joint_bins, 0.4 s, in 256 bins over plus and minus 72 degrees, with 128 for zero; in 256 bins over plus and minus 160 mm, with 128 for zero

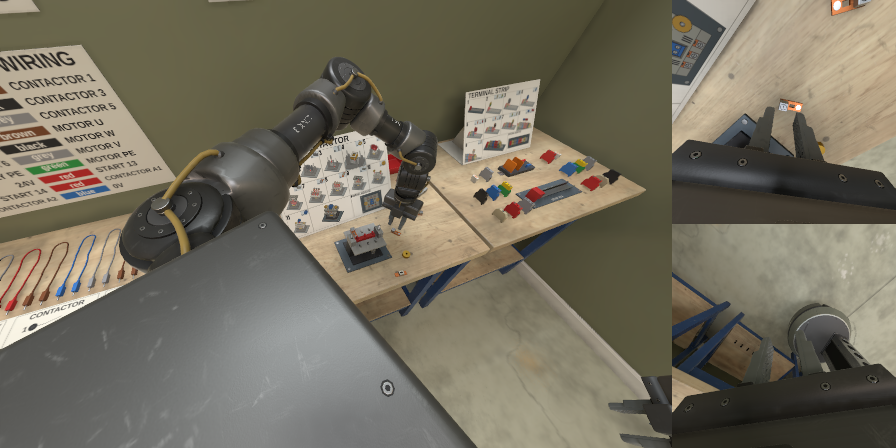R joints 109 37 -124 119 -64 4 -138, 460 -270 152, 0 0 -100, -81 -59 0, 30. L joints 95 31 -127 86 -56 7 -18, 562 304 50, 0 0 -100, 29 -96 0, 26. Torso joints 823. Base. Head 51 51. Camera 98 59 653, 39 48 -78, 78 -63 0

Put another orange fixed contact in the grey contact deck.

128 128 128 128 128 128 128 70 122 127 127 123 132 126 125 60 128 128 128 128 128 128
